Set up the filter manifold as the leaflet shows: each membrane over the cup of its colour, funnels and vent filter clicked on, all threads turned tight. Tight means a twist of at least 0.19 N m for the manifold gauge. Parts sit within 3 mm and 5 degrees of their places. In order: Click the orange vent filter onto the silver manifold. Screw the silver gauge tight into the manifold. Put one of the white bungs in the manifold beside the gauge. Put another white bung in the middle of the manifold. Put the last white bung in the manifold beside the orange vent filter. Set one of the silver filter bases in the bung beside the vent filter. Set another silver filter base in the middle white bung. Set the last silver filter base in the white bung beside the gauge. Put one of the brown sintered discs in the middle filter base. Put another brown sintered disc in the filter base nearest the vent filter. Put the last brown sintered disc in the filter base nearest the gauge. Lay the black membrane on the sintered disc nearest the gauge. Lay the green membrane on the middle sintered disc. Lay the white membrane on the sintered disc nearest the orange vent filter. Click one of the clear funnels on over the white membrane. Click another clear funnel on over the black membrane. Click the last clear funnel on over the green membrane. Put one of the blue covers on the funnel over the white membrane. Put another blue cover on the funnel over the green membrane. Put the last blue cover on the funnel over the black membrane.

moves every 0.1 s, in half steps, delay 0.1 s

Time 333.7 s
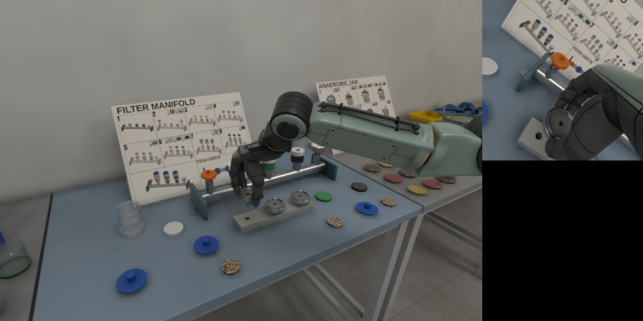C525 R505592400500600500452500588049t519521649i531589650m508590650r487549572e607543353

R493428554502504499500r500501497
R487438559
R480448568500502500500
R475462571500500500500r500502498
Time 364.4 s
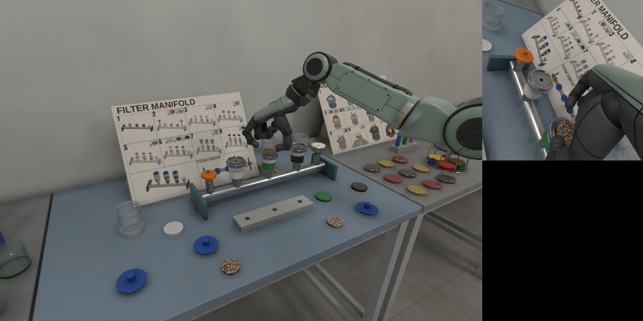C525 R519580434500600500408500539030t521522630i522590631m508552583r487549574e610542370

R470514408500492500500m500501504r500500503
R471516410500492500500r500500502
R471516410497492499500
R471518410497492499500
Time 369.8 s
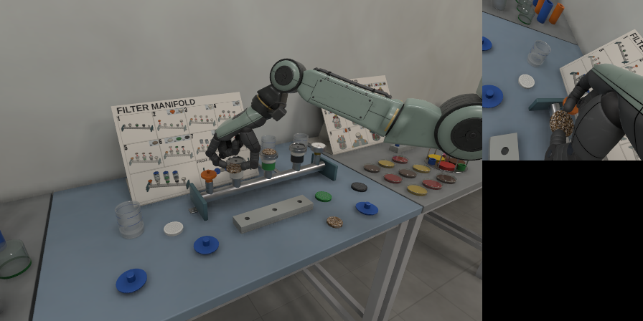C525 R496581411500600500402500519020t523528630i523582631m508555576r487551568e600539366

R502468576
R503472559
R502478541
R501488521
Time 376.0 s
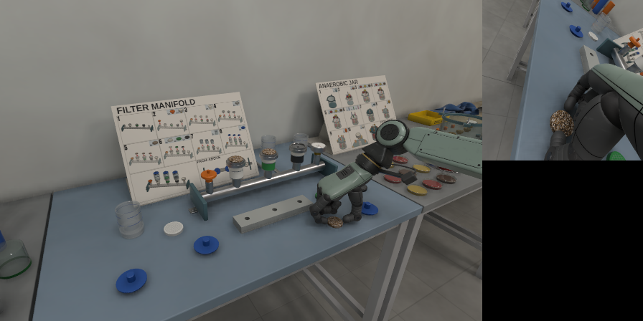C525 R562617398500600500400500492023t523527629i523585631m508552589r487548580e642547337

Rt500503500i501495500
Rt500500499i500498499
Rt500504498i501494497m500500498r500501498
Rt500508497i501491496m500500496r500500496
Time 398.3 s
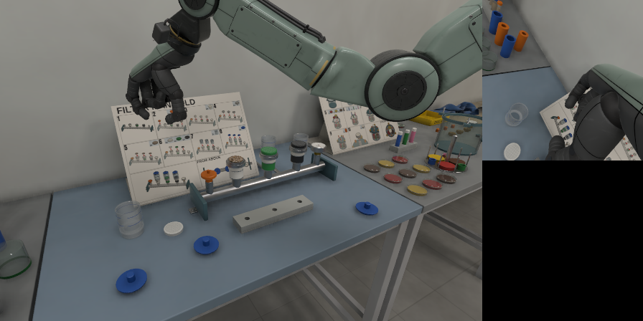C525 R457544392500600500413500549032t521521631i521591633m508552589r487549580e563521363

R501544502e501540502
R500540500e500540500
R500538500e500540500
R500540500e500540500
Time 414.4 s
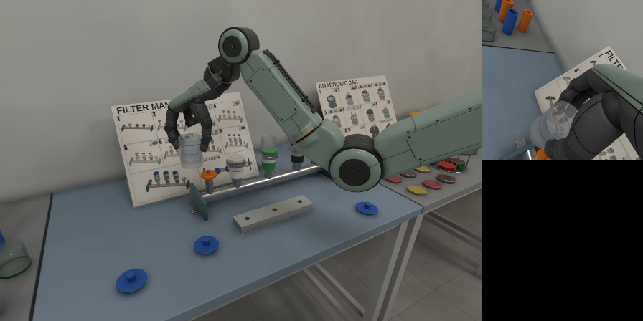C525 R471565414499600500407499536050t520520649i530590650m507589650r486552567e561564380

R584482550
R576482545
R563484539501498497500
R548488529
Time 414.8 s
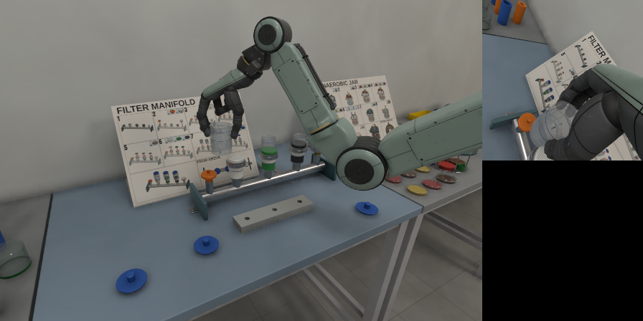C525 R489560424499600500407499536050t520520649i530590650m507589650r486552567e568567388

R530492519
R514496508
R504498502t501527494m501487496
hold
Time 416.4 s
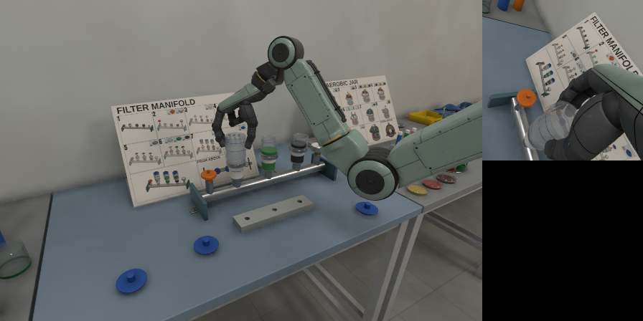C525 R496571429500600500406500535050t520520649i531590650m509589650r486552567e576574388

R500504500
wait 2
R500510500t503538490i498481496m499481494r500499501
R500516500t503543487i498479495m499479493
R500522500t504545487i498478495m499478493
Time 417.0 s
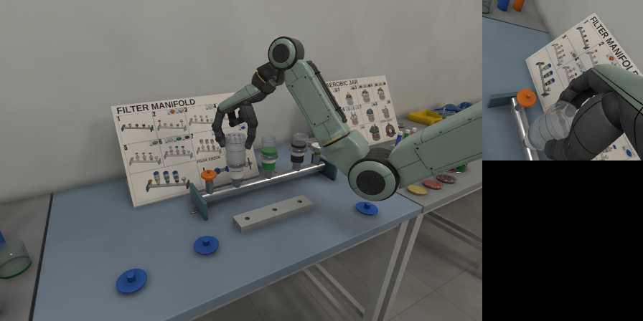C525 R497571429500600500406500535050t519520649i531590650m508589649r486552567e576575388

R500528500i498477495
R500532500r500501499
R498536501t504544486
R498536501
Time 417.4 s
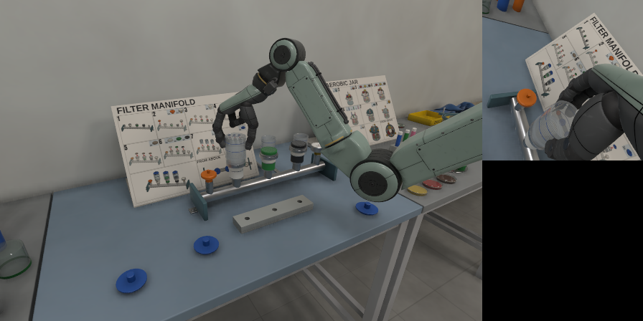C525 R497571429499600501406499535049t519520649i531590650m508589649r486552567e577575388

hold
hold
R498526501t502523496i499488498m500489497
R498518501t500500501i500500501m500499500
R498510501t500499500i500501500m500501500
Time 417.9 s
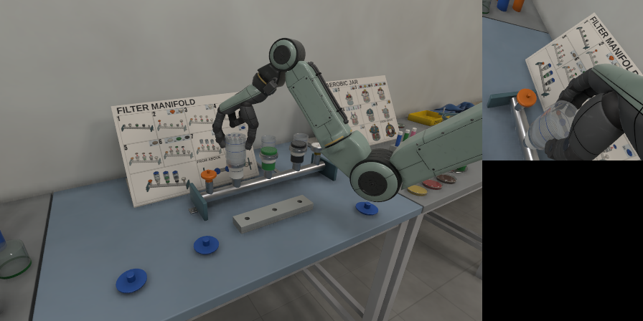C525 R497571429499600501406499535050t520520648i532590650m508589649r486552567e577575388

R500502500
R502496499t500501499i500501499m500501500
R502494499t500501500i500501500m500501500
Rt500497500i500505500m500505500r500500501
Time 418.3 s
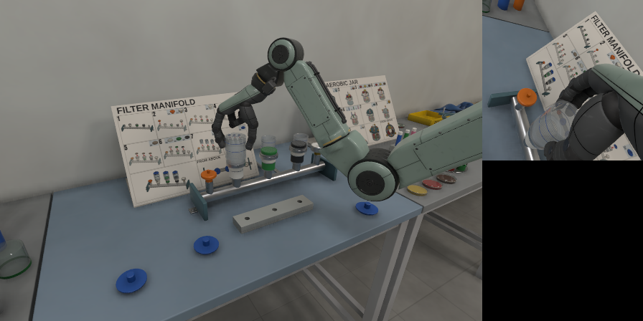C525 R497572429500600500406500535054t519517648i532592650m508591649r486552567e576575388

R500496500t500493500i499509500m500509500r500498505
R500496500t500493500m500510500r500496508
R500494500t500496500m500505500r500497508
R500480500r500499507
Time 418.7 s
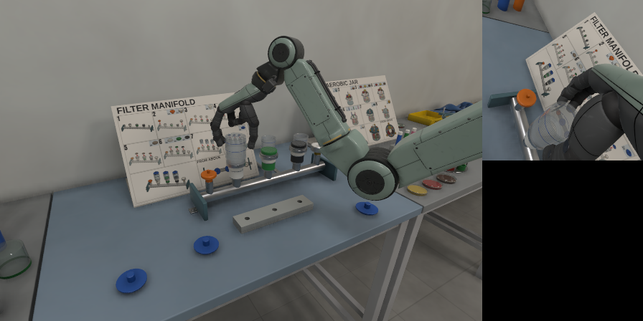C525 R497571429500600500406500535070t519511648i531600650m508600649r486549573e576574388

R501464502
R505450509t500501500r500500503
R512448521
R529462548
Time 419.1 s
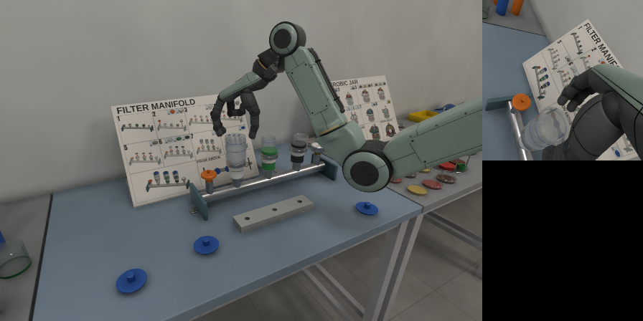C525 R497562430500600500406500535070t519511648i531601650m508601649r486549579e573571391

R545480574
R552494583
R552498586498502501500
R549504585
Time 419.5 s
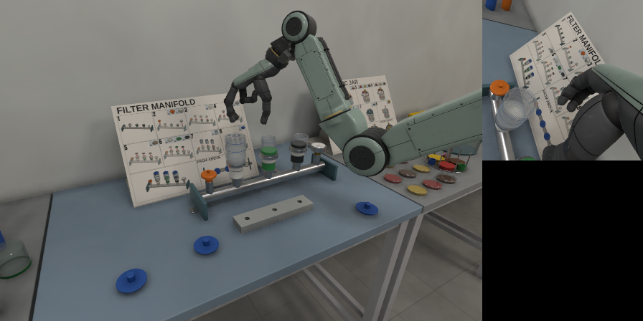C525 R507558446500600500406500535070t519511648i531601650m508601649r486548579e577566400

R546508584
R545514585
R543518586
R537524585
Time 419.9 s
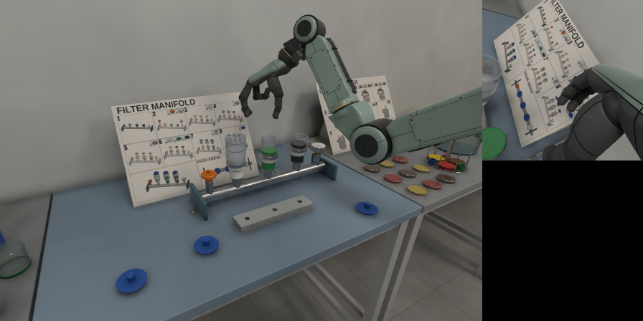C525 R518560465500600499407500536070t519511648i531601650m508601649r486548579e584564410

R535532584
R530538585503498501500
R525544583503496501500
R521550581503496501500
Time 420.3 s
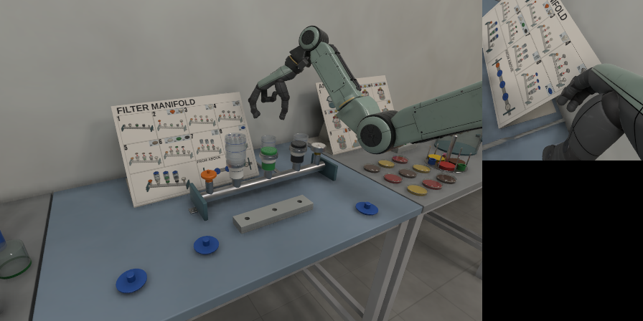C525 R525568484500600499406500534070t519511648i531601650m508601649r486548579e591560418

R516554577503496501500
R512552570501494502500
R508548560500494500500
R506538548503494501500
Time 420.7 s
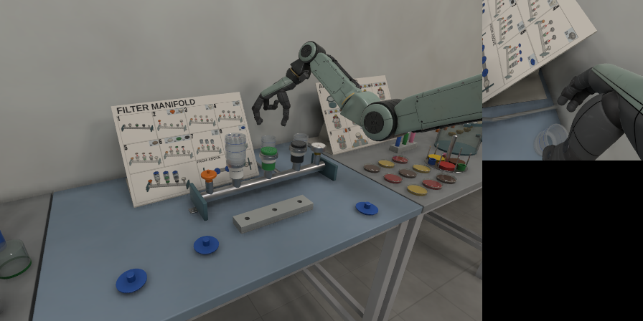C525 R528578498500600499405500531070t519512648i531601650m508601649r486548579e595554425

R502528534
R500514516503498501500
hold
hold
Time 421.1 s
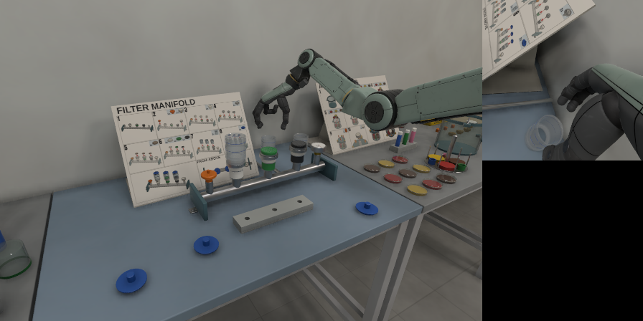C525 R529584506500600499404500528070t519512648i531601650m508601649r486548579e596549428

hold
hold
R500500500
R498500501
hold
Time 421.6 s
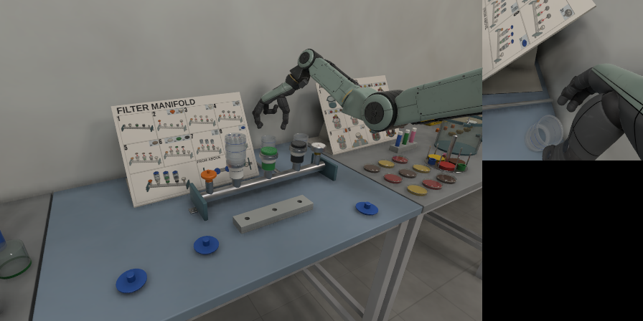C525 R529584506500600500404500528070t519512648i531601650m508601649r486548579e596549428

hold
hold
R495510508
R491522512
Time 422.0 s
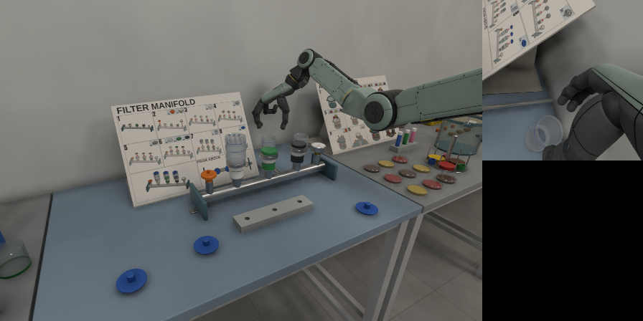C525 R529585507500600500404500528070t519512648i531601650m508601649r486548579e596549428

R491532512
R492540510
R496552505
R498560501
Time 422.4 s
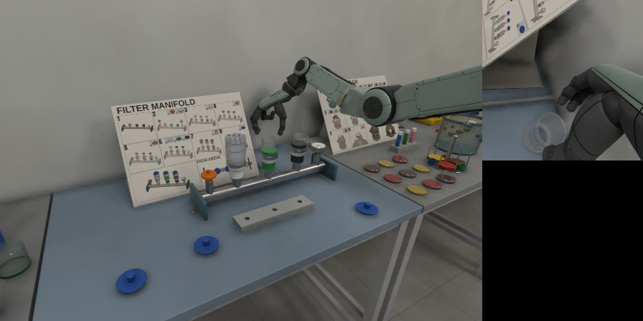C525 R527593509500600500404500528070t519512648i531601650m508601649r486548579e595546429

R500552500
R500536500
R502518499
hold
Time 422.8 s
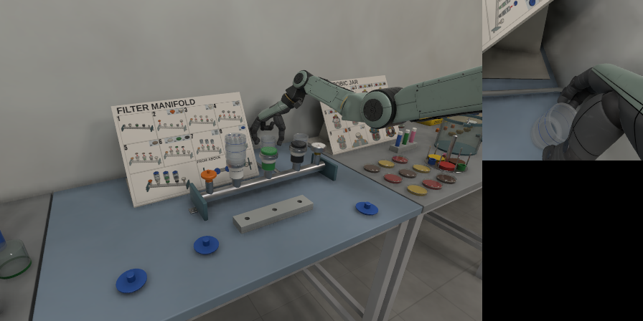C525 R527603509500600499404500528070t519512648i531601650m508601649r486548579e595548429

hold
R500500500
Rt500503500i500498500m500499500
Rt500506500i500495500m500495500
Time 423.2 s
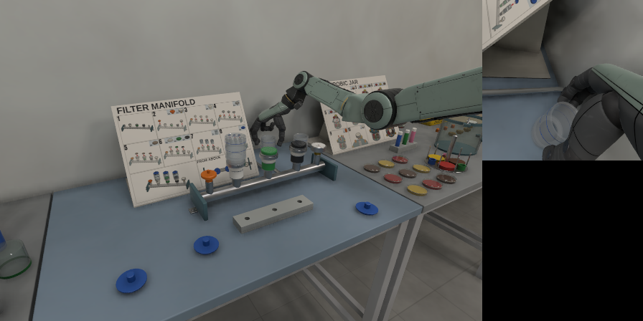C525 R527603509500600500404500528070t519512648i531601650m508601649r486548579e596548428

hold
R498500501t500505500i500495500m500496500
Rt500504500i500495500m500496500
R500498500t500504500i500495500m500496500
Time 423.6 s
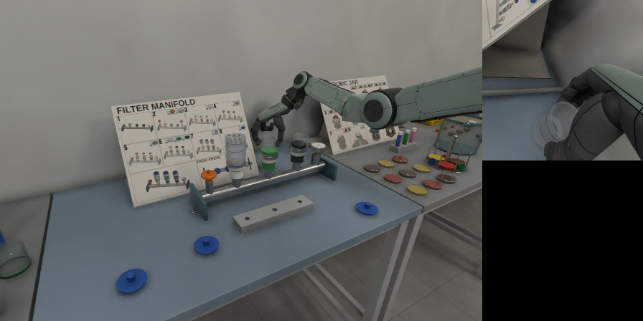C525 R527603509500600500404500528058t519518648i531595650m508596649r486548579e596548429

Ri500495500m500496500
Rt500499500i500500499m500496500
Ri500501500m500496500
Rt501504500i500498500m500499500
Rt501515498i499492499m500496499r500500498
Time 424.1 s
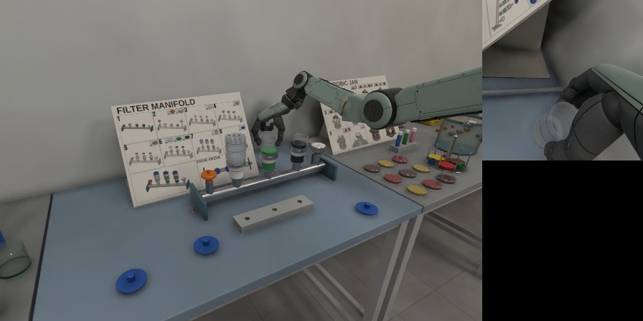C525 R527603509500600500404500528055t519517648i531593650m508591650r486548579e596548429

Rt502525496i499488498m500492498r500500496
Rt502526495i499487498m500489497
Rt502526495i499486498m500488497r500500496
Ri498485498r500500497
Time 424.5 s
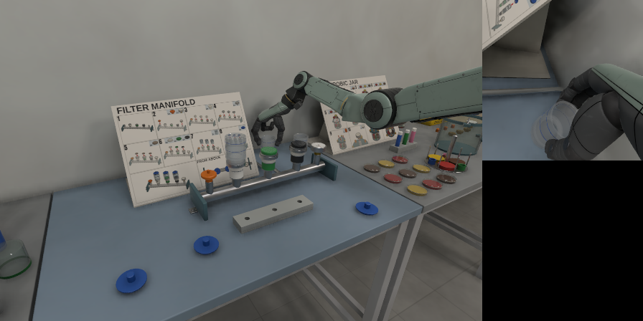C525 R527603509500600500404500528051t519521648i531591650m508591650r487549577e596548429

Rr500500497
Rr500501497
hold
R500492500r500501497e500492500
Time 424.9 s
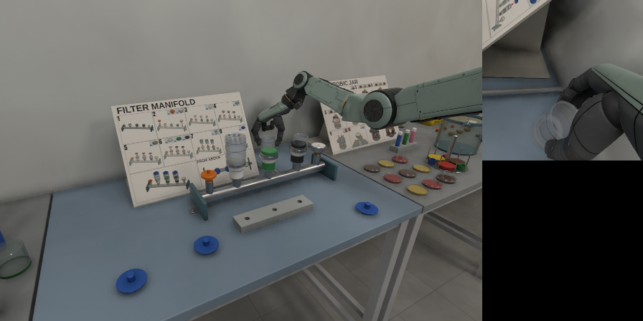C525 R527603509500600500404500528050t519521648i531591650m508590650r487549573e596548429

R500478500e500478500
R500464500r500501497e500464500
R500454500e500458500
R500448500e500458500
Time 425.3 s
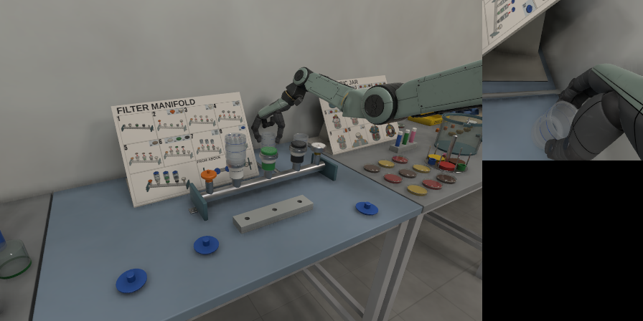C525 R527598509500600500404500528050t519521648i531591650m508590650r486550569e596544429

R500452500e500460500
R500460500e500460500
R499460498e500460500
R499460498e500460500
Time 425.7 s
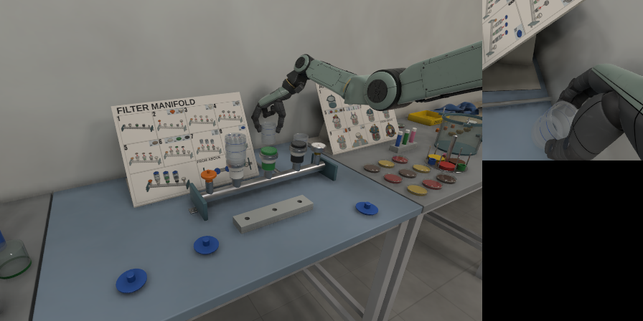C525 R527588509500600500404500528050t519521648i531591650m508590650r486551568e596535429

R500460500e500460500
R502462499e500460500
R500460500e500458500
R500462500e500458500
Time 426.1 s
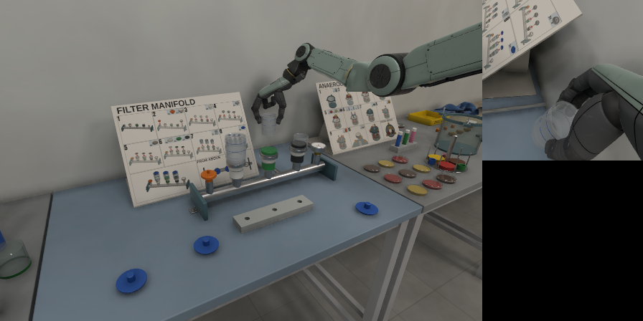C525 R527579509500600500404500528050t519521648i531591650m508590650r486551568e596526429

R500470500e500460500
R500486500e500476500
hold
hold
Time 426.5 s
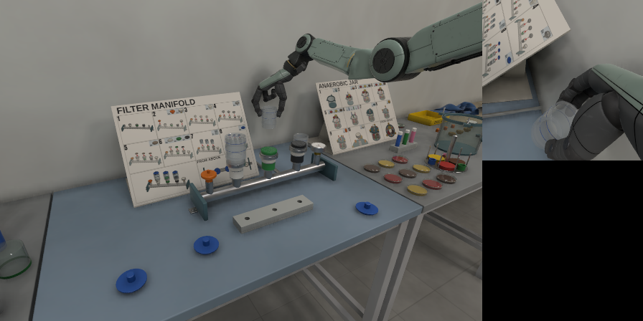C525 R527573509500600500404500528050t519521648i531591650m508590650r486551568e596518429

R500498500
hold
hold
R504494488500502500500
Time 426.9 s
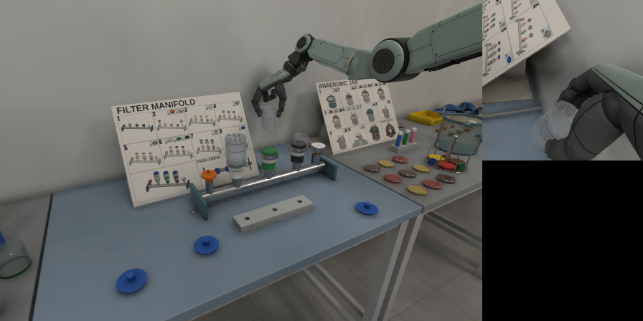C525 R527573509500600500404500528050t519521648i531591650m508590650r486551568e596518429

R508490471500504500500
R513490459500504500500
R515488451500506500500
R517486447499508498500
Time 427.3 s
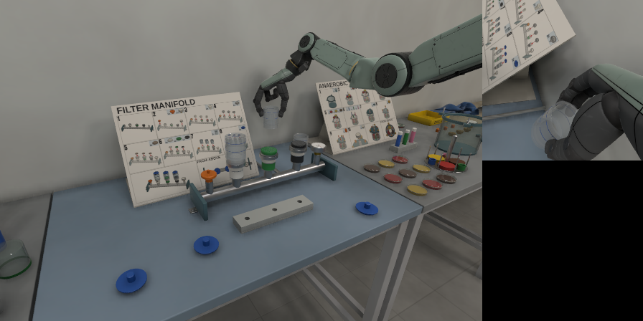C525 R529571504500600500405500530050t519521648i531591650m508590650r486551568e597528424

R520486444497508499500
R521484438498508501500
R522484433499508498500
R524480424499510498500
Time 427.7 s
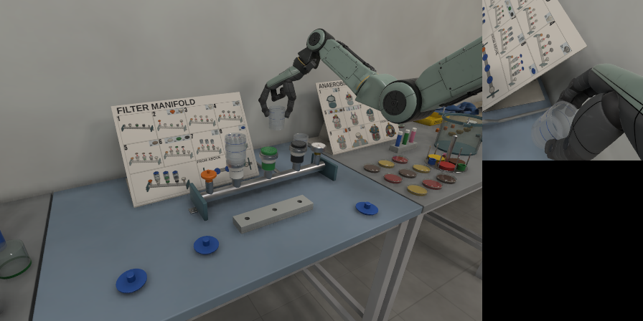C525 R533568492499600501407499536050t519521648i531591650m508590650r486551568e601541414

R526478416497510499500
R528478411497510499500t501526495r500501500
R528476411497510499500
R528478415497510499500
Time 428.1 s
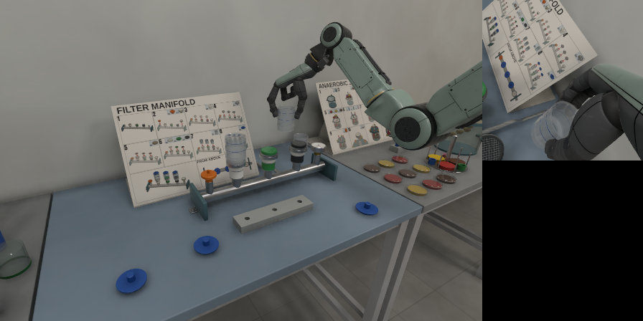C525 R539563474499600501410499543050t519521648i531591650m508590650r486551568e604553402

R526480423498508497500
R519486439498506497500
R511490456497504499500
R507494477
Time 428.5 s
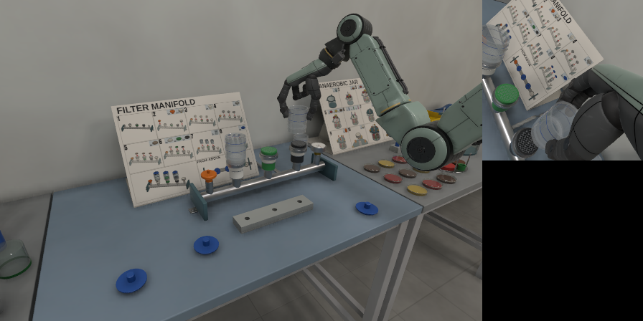C525 R544559457500600501413499549050t519521648i531591650m508590650r486551568e607560392

hold
R500500500
hold
R500502500
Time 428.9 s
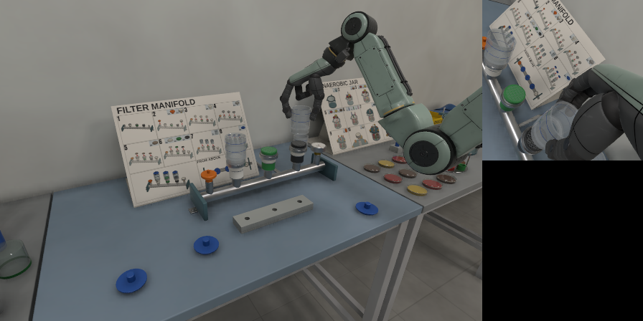C525 R545558454500600500413500550050t519521648i531591650m508590650r486551568e607561391

R500520500
R502540499
R501544497
R501536497
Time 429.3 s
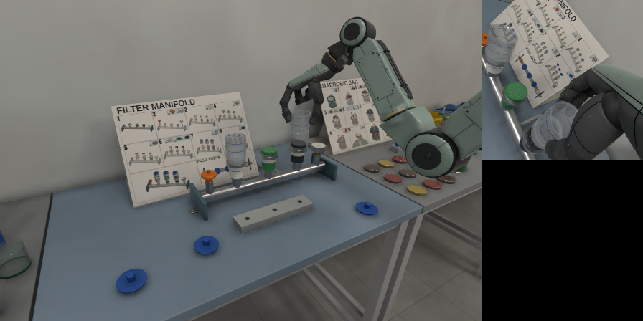C525 R545563454500600500413500550050t519521648i531591650m508590650r486551568e609562389

R500526500
R500520500
R500516500
R500512500
